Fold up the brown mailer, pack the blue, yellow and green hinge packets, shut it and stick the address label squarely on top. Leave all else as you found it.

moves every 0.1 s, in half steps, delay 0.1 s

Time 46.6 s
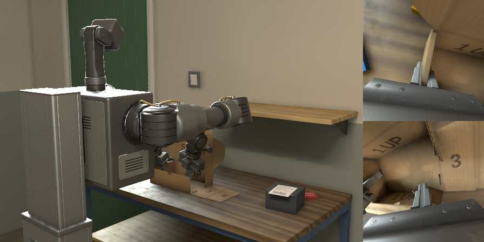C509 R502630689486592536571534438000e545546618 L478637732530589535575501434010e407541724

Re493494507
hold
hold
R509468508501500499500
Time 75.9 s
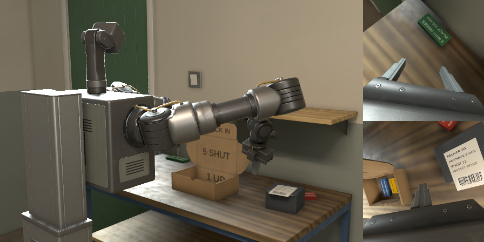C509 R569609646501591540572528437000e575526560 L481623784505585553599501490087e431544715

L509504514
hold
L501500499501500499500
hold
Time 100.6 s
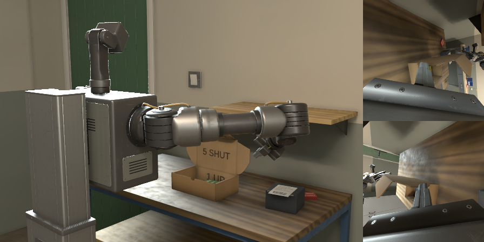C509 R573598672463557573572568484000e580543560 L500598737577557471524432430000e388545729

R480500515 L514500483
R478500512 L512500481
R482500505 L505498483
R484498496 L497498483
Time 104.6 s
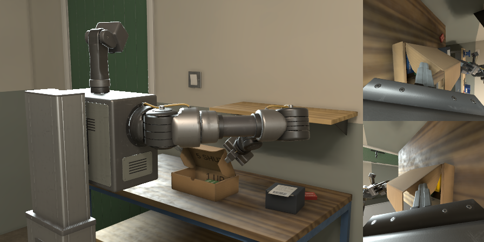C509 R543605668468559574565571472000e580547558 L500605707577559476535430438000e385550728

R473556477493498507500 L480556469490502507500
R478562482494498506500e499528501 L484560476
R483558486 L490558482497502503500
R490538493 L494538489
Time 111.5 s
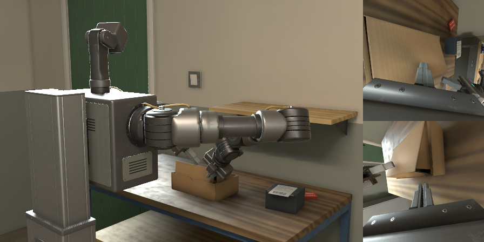C509 R530615648477567571559567456014e581551547 L515611685566572478543440432000e414548726

R591516454520554522506e486548381 L493542490
R592512450520554522500e479540389 L496536493
R592508447522554521505e475532401 L497534494499502501500
R596506443522556518500 L497528497
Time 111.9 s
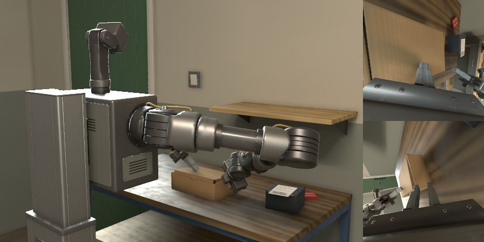C509 R549618638498553585529581449025e577560523 L514618684566572477542440433000e413553725

R596504443520556517503 L497520497
R596500443522558515500 L499512499
R595498441523558514500
R591496440521554512500
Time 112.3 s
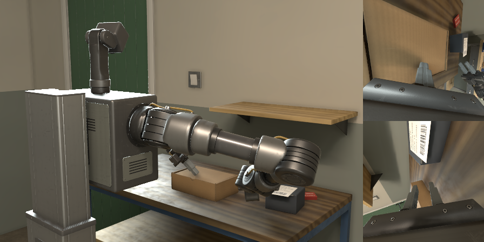C509 R569619626528542587498590457028e572564510 L514621684566571477542439433000e413555725

R581494447520548511500
R550494468514530505500
R517498491
hold
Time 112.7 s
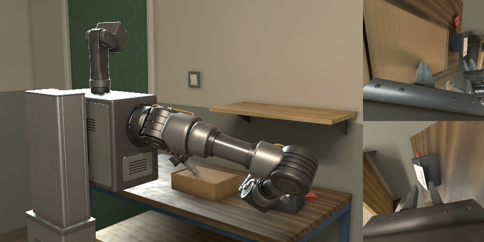C509 R582618616549534580482594471028e570566507 L514621684566571477542439433000e413555725

R500500503500502500500
hold
hold
hold
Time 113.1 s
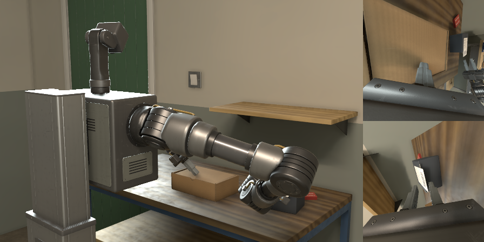C509 R583618617550534580482594471028e570567507 L514621684566571477542439433000e413555725

hold
R500500503
R499500504
hold
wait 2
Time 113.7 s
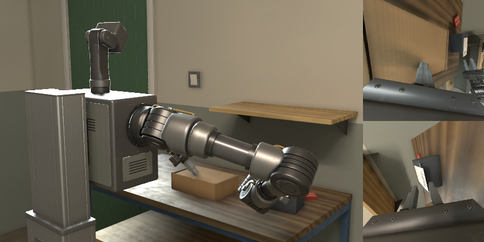C509 R582618617550534580482594471028e570567508 L514621684566571477542439433000e413555725

R507506510
R515512522
R518514528e512506531
R515514528
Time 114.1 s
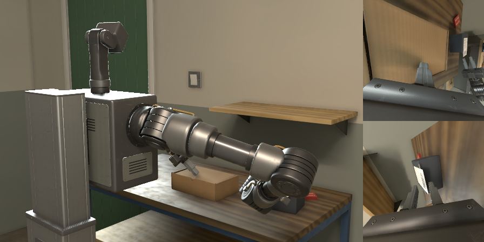C509 R585621621550534580482594471028e571568511 L514621684566571477542439433000e413555725

R515508525
R515502522500502500472
R510496515
R504492507500500500500
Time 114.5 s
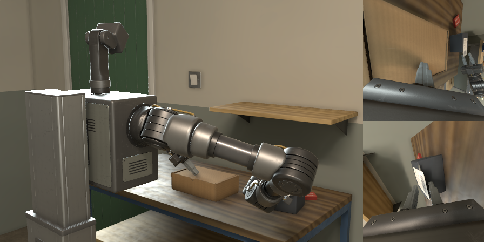C509 R588621625550534580482594471027e573569515 L514621684566571477542439433000e413555725

hold
R500498500
hold
hold
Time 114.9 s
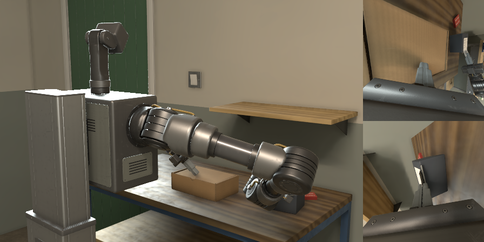C509 R588620625550534580482594471000e573568515 L514621684566571477542439433000e413555725

hold
hold
R496474496 L499490499
R493450490 L497474503500500503500
R484438490500496500500 L495468520502498513500
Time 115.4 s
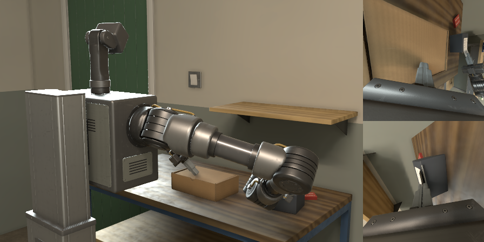C509 R587617625550534580482594471000e573566513 L514620684566572477542439433000e413553725

R479440499501492499500 L490474540503496523500
R469460520503482500500 L488478553503494528500e523436494
R460482542506472500500 L488482555503494528500e527436490
R449490556507464498500 L490480554503494528500e528444488
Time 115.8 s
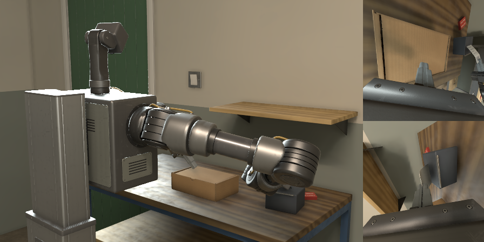C509 R582607627543533584485595471000e573562511 L512614692555581480553448433000e417541724

R442490561506460497500 L487480551505494527500
R429488574506452497500 L492486531503496517500
R417490584506446497500e521496565 L496496513
R413492591504442496500e523496577
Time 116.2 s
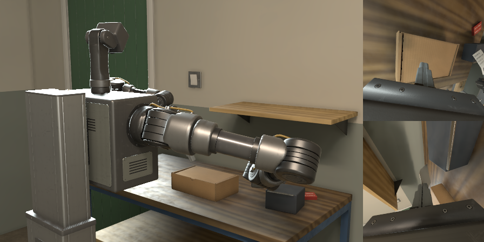C509 R569605641515528595496596472000e576562520 L510611700542589483562458434000e421535723

R414492589503442494500e520498586
R415494585501442496500e517496592
R418496579498442496500e513492602
R424500577496446496500e508488610
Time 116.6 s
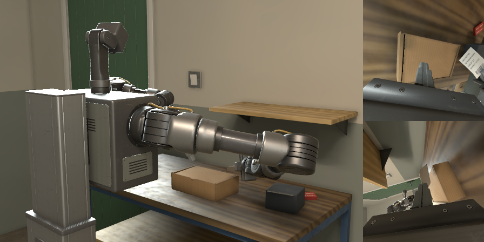C509 R551603659475526593510596475000e580561540 L510611700542589483562458434000e421535723

R429500574496450496500 L500500500
R436502566494454497500
R443504559493456499500
R452506553490460499500
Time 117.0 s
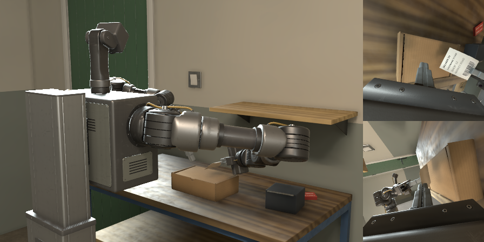C509 R536604674445530578521595478000e579559563 L510611700542589483562458434000e421535723

R456506549489464500500
R471504530493478502500
hold
hold
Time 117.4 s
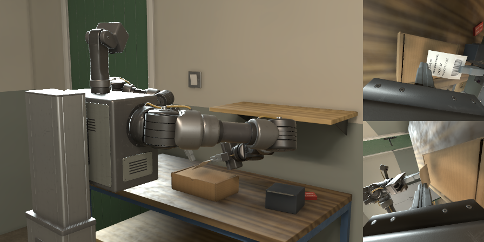C509 R529605683430534562525594477000e575558576 L510611701542589483562458434000e421535723

hold
hold
hold
L499500501
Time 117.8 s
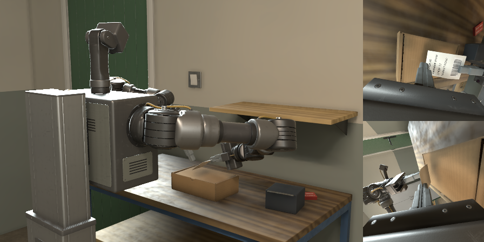C509 R529605682430534563525594477000e576558576 L510611700542589483562458434000e421535722

L499500501
hold
hold
hold
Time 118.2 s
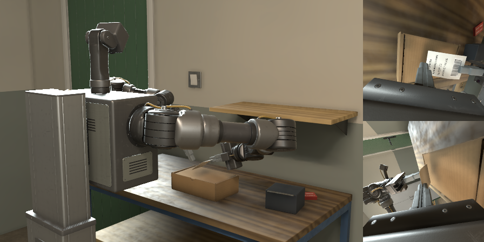C509 R529605682430534563525594477000e576558576 L510611701542589483562458434000e421535723

R499520499 L511504488
R498538496 L525508477
R498542496 L531520471
R501536499 L526532475
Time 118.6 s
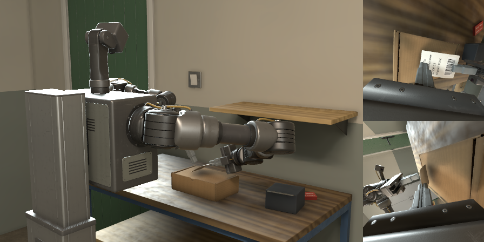C509 R529611682430534563525594477000e575561576 L514613697542589483562458434000e426536721

R500534500 L517538483
R497530500 L508536491
R497520500 L503532497
R499508499500500500514 L501528499
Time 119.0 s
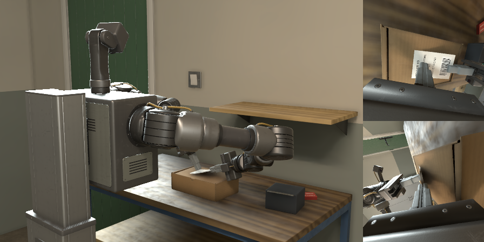C509 R529617682430534563525594477000e574565577 L516621694542589483562458434000e429542720

L500516500
L500514500
hold
R504500498
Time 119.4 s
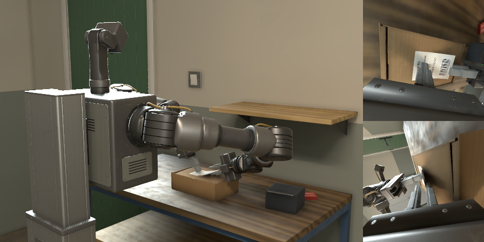C509 R528617682430534563525594477014e574565577 L516621694543589483562458434000e429542720

R513496493e504488496
R522494483
R526490478
R526494478500500500486 L500508500
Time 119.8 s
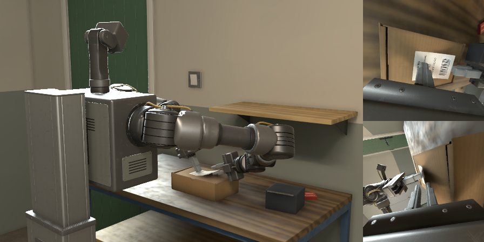C509 R533615678430534563525594477014e575563574 L516621694543589483562458434000e429542720

R513494493 L500492500
R497498506 L503474497
R485502516 L515470487
R479506516 L528480474
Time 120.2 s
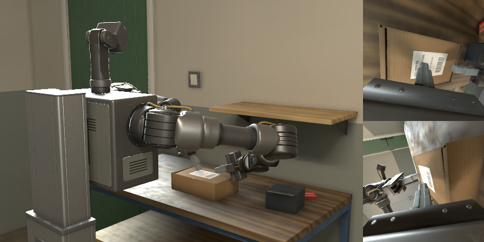C509 R532615679430534563525594478000e575563574 L518618694542589483562458434000e430540719

R482512513 L533496468
R490518510 L532510472
R497520506 L519520483
R497520503 L507522493
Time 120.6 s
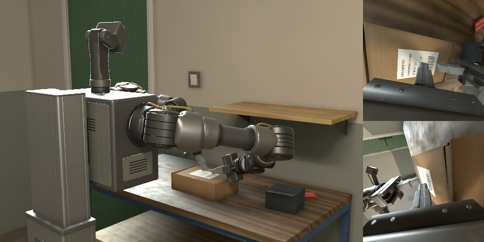C509 R530618681430534563525594478000e574565577 L524619688542589483562458434000e437541716

R496520502 L500522500
R497518500 L500520500
R499514499 L500516500
hold
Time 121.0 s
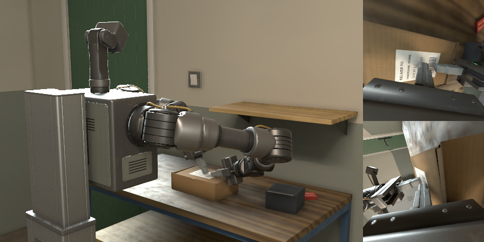C509 R530620681430533563525594479000e573567578 L524621688543589484562458434000e437543716

hold
R510486490 L489488509e492482503
R519460477496500499523 L475462517500500503523
R529438458 L454442525
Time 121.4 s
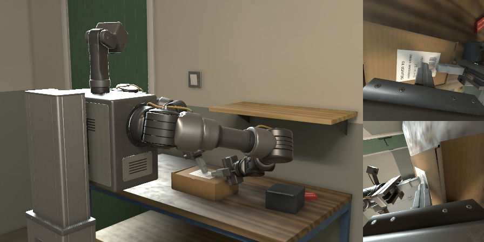C509 R532617679430534563525594477000e575564574 L522618690542589483563458434000e435540717

R527434440500500500540 L438434521500500500540
R528436430500500500535 L427436521500500500540
R528442430500500500540e518452426 L427440521500500500540
R530444431500500500530 L428444523500500500535
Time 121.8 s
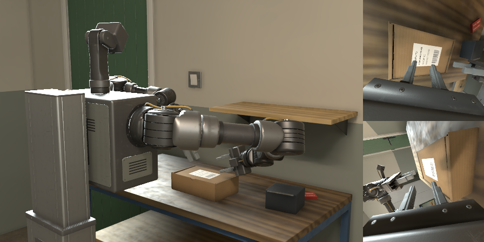C509 R539603664431534564526594477062e580555559 L506604695543589484563458434056e420531722

R527448437 L434448520
R516466457 L455466512
R505486483
hold
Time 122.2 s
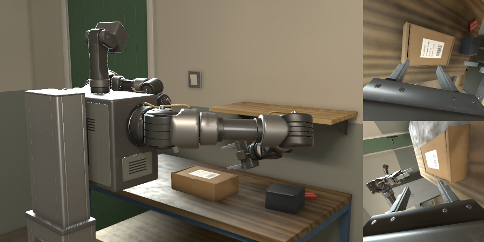C509 R541597656431534564526594477070e581550550 L498598697543589484562458434070e410527724

hold
hold
hold
L497498497
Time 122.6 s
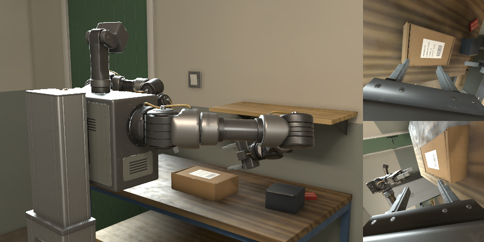C509 R542597657431534563525594477070e581550550 L499598697542589484563458434070e410527724

R499500499 L499498499
hold
hold
hold
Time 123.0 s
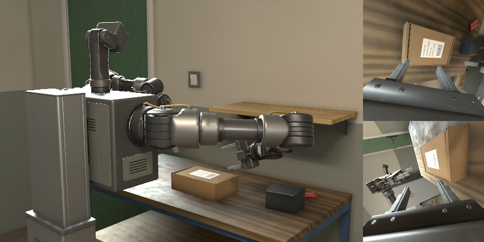C509 R541597657431534563525594477070e581550550 L498598697542589484563458434070e410527724

hold
hold
hold
hold
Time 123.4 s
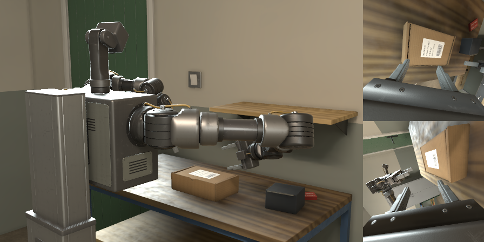C509 R541597657431534563525594477070e581550550 L498598697542589484563458434070e410527724

hold
hold
hold
hold
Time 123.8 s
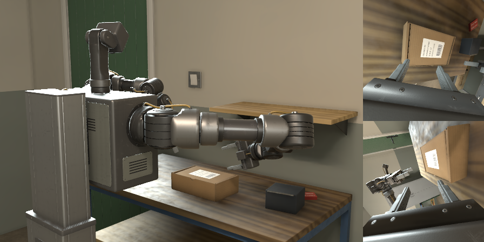C509 R541597657431534563525594477070e581550550 L498598697542589484563458434070e410527724

done
